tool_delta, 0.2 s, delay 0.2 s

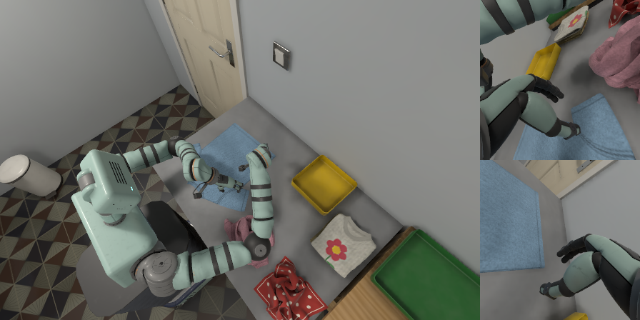R 15 860 465, 19 98 2, 4 -2 100, 53, tips 13 9 105, 17 76 106, 4 73 105. L -133 864 328, 0 100 0, -100 0 0, 51, tips 13 -9 105, 17 -71 106, 4 -74 105. Base. Camera 983, -10 88 47, 99 11 0

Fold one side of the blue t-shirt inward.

R502538531497496479484t500515498i500493499m500492499 L514489527501500518493t500498500i500504499m500506500 B500500500
